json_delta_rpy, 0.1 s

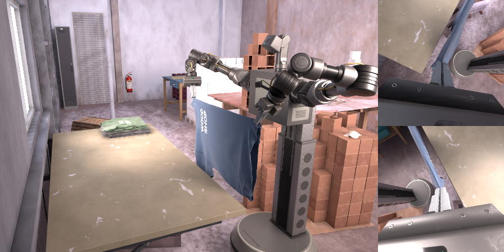R 456 -291 1154, 15 56 -82, 97 -26 0, 2. L 461 368 1153, 14 -56 -82, -97 -25 1, 3. Base. Camera 1190 1342 1467, -38 -88 -27, -92 40 0

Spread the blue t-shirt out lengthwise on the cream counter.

{"right": {"position": {"x": 0.6, "y": -0.2, "z": -12.5}, "grip": 0.00}, "left": {"position": {"x": 0.5, "y": -0.6, "z": -12.2}, "grip": 0.00}}
